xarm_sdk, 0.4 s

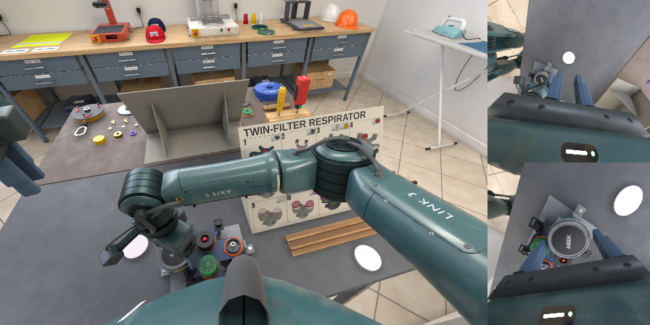R 304 150 104, -1 0 -100, 49 87 0, 88. L 325 332 318, 0 0 -100, 91 42 0, 23. Base. Head 0 45. Camera 111 0 569, 71 0 -70, 0 -100 0
right.set_servo_cartesian([304.1, 149.7, 103.8, -180.0, -0.4, 150.9])
right.set_gripper_position(678)
left.set_servo_cartesian([325.1, 331.8, 317.7, 179.8, -0.1, 114.6])
left.set_gripper_position(175)
base.move(0.0, 0.0, 0.0)
head.move(0.0, 44.7)

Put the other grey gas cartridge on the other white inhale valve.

right.set_servo_cartesian([307.4, 97.3, 163.7, -180.0, -0.3, 164.2])
left.set_servo_cartesian([325.0, 331.3, 317.5, 179.8, -0.1, 114.6])
left.set_gripper_position(624)
base.move(-0.1, 0.0, 0.0)
